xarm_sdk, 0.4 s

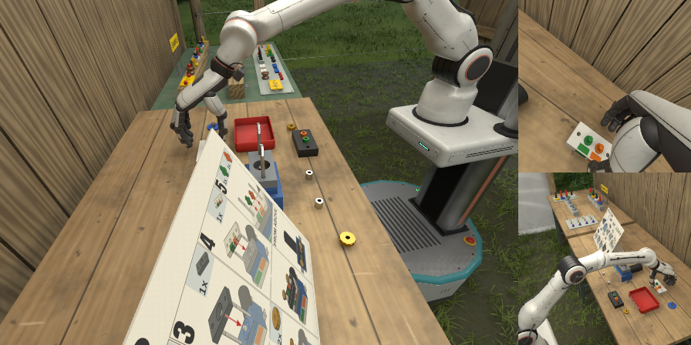R 871 17 50, 0 1 -100, 100 -8 -1, 73, tips 21 19 177, 30 113 178, 5 113 178, -18 113 173, -39 117 155. Camera 826 693 439, -12 -77 -63, -98 20 -6
arm.set_servo_cartesian([870.7, 17.2, 49.7, -179.7, -0.3, 85.1])
arm.set_gripper_position(453)
arm.move_thumb(21.1, 19.3, 176.6)
arm.move_index(29.9, 113.4, 177.7)
arm.move_middle(5.2, 113.1, 177.6)
arm.move_ring(-18.1, 113.5, 172.6)
arm.move_little(-39.3, 117.1, 155.3)

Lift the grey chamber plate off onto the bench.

arm.set_servo_cartesian([860.2, 36.4, 138.3, -179.6, -0.2, 85.2])
arm.move_thumb(21.3, 19.0, 176.6)
arm.move_index(29.9, 113.0, 178.1)
arm.move_middle(5.2, 113.1, 177.5)
arm.move_ring(-18.1, 113.2, 172.7)
arm.move_little(-39.2, 116.2, 155.0)
